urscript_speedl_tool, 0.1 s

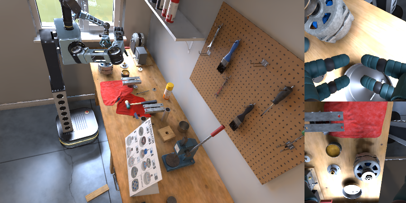R -124 964 1382, 0 100 0, -95 0 -32, 112, tips 18 -87 118, 19 89 117, -19 89 117, -19 -88 118. L -280 1144 1727, 3 82 -57, -80 36 48, 14, tips 19 15 109, 19 -15 109, -19 -16 109, -19 16 109. Base. Camera 1281, 14 72 68, 98 -19 0

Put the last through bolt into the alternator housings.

speedl(in_tool([0.000, 0.000, 0.000, 0.00, 0.00, 0.00]), a=5) # right
rq_move(0) # right
set_thumb([0.000, 0.000, 0.000]) # right
set_index([0.000, 0.000, 0.000]) # right
set_middle([0.000, 0.000, 0.000]) # right
set_ring([0.000, 0.000, 0.000]) # right
speedl(in_tool([-0.137, 0.088, 0.055, -0.87, -0.66, 0.85]), a=5) # left
rq_move(222) # left
set_thumb([0.000, 0.000, 0.000]) # left
set_index([0.000, 0.000, 0.000]) # left
set_middle([0.000, 0.000, 0.000]) # left
set_ring([0.000, 0.000, 0.000]) # left
set_base([0.000, 0.000, 0.00])
